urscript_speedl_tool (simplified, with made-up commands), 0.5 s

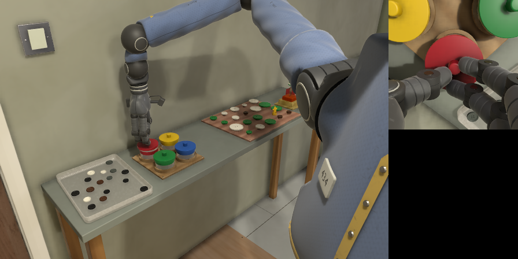R -197 524 1014, 0 100 0, -14 0 -99, 0, tips 0 -13 176, 15 15 178, -15 2 175. Base. Camera 612, -1 44 90, 100 3 0

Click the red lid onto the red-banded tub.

speedl(in_tool([0.003, -0.001, 0.002, 0.00, 0.00, 0.00]), a=5)
rq_move(255)
set_thumb([0.000, 0.000, 0.000])
set_index([0.000, 0.000, 0.000])
set_middle([0.000, 0.000, 0.000])
set_base([0.000, 0.000, 0.000])
